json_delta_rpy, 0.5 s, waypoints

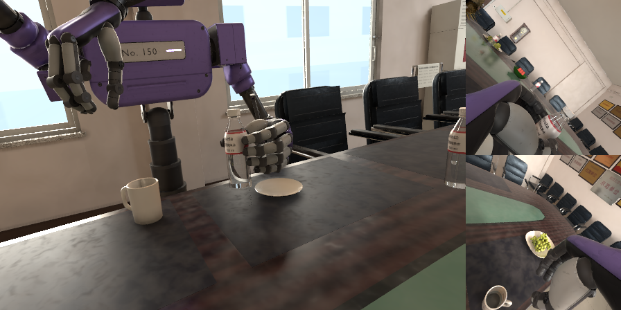R 612 -218 310, 2 1 -100, 57 -82 0, 42, tips 26 48 217, 41 116 220, 11 116 220, -17 70 116, -37 68 104. L 711 96 169, 35 -94 -1, -93 -35 -8, 52, tips 29 -42 218, 37 -120 220, 7 -120 219, -22 -118 213, -48 -118 191. Camera 1380 -196 334, -89 36 -26, 40 91 -9

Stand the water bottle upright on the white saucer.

{"right": {"position": {"x": -6.3, "y": -12.3, "z": 2.6}, "rotation": {"roll": -1.2, "pitch": 1.3, "yaw": -0.5}, "thumb": {"thumb_x": 0.1, "thumb_y": -0.2, "thumb_z": 0.0}, "middle": {"middle_x": 0.0, "middle_y": 0.1, "middle_z": 0.0}, "ring": {"ring_x": -0.1, "ring_y": 0.1, "ring_z": 0.1}, "little": {"little_x": 0.2, "little_y": 0.4, "little_z": -0.5}}, "left": {"position": {"x": -3.2, "y": 99.5, "z": -12.6}, "rotation": {"roll": 0.2, "pitch": 0.0, "yaw": -4.3}, "grip": 0.22, "thumb": {"thumb_x": 1.9, "thumb_y": -30.4, "thumb_z": -7.2}, "index": {"index_x": -0.1, "index_y": 17.3, "index_z": -4.5}, "middle": {"middle_x": -0.1, "middle_y": 9.7, "middle_z": -3.6}, "ring": {"ring_x": 0.4, "ring_y": 2.9, "ring_z": -0.5}, "little": {"little_x": 0.0, "little_y": -0.7, "little_z": 0.0}}}
